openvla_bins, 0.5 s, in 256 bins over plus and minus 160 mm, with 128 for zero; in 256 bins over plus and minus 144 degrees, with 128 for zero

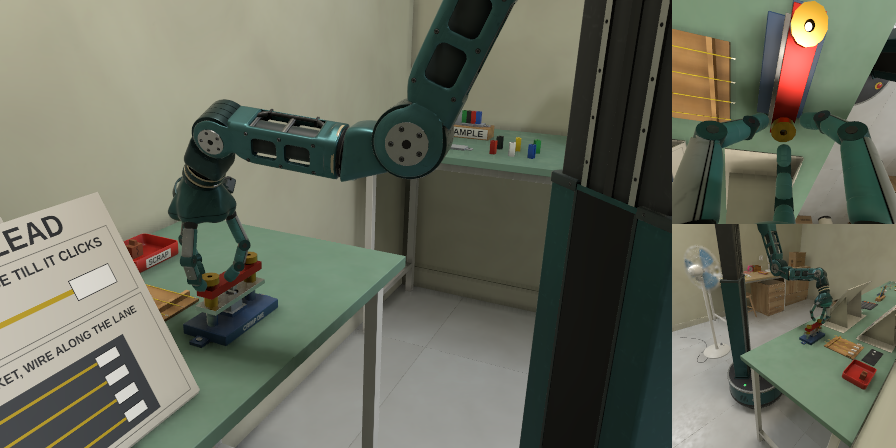R -196 78 991, 4 95 30, 69 19 -70, 42, tips 0 -29 152, 26 15 153, -25 15 153. Base. Camera 514, 1 -94 -34

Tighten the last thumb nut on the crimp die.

127 128 128 128 118 125 72 128 128 128 128 128 128 128 128 128 128 128 128
